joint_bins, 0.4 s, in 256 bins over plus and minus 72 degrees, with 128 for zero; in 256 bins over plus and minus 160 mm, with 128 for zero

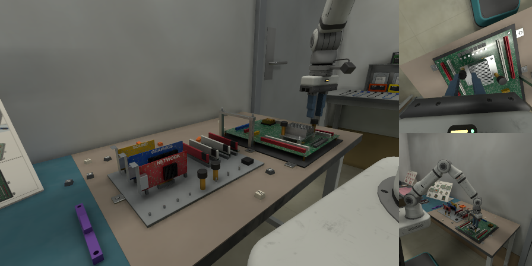R joints 47 39 100 0 40 144, 438 -401 104, 0 0 -100, 18 98 0, 29. Torso joints 514. Base. Camera 83 274 268, 81 -50 -32, -54 -84 -3

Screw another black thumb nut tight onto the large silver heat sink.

116 118 148 128 118 78 75 128 128 128 128
